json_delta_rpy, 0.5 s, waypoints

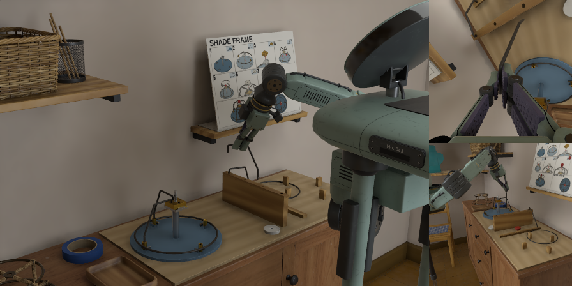R 688 11 263, 47 11 -87, -84 35 -41, 4. Camera -608 977 761, 79 -53 -29, -56 -83 1

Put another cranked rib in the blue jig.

{"arm": {"position": {"x": -45.3, "y": 137.8, "z": -26.2}, "rotation": {"roll": 0.2, "pitch": 0.0, "yaw": -30.2}, "grip": 0.00}}
